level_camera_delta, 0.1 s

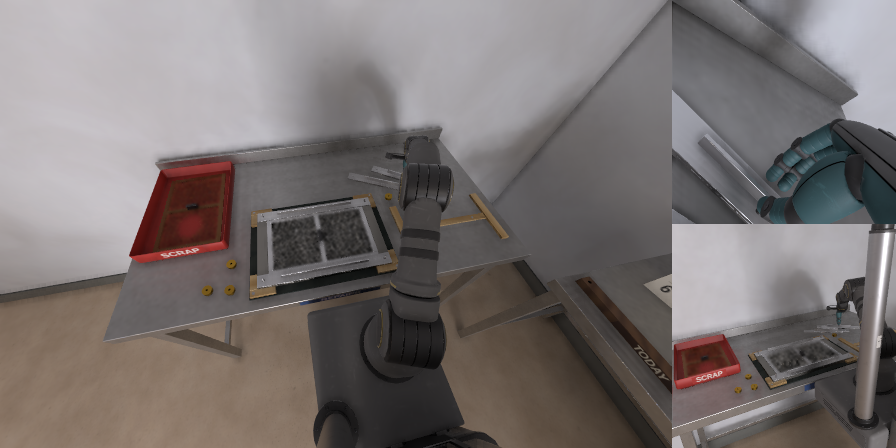R 275 600 682, 0 100 1, 42 0 91, 14, tips 13 26 104, 20 52 105, 5 54 105. Base. Head -12 54. Camera 629, 0 81 58, 100 0 0

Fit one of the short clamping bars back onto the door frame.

R500510500500500500493t500504500i500495500m500496500 B500500500 E500500
